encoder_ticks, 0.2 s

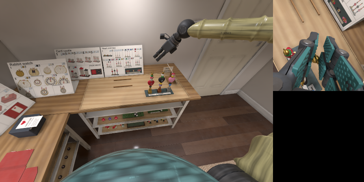R joints 138 54 47 107 119 47 -8, 779 -243 324, 39 42 -82, 73 -68 0, 13. Torso joints 575. Base. Head -7 45. Camera 131 -11 651, 70 -9 -71, -12 -99 0
3613,2665,2583,3269,3404,2581,1954,13,575,0,0,2048,1968,2560

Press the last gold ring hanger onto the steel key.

3626,2747,2590,3275,3428,2648,1850,0,575,0,0,2048,1967,2560
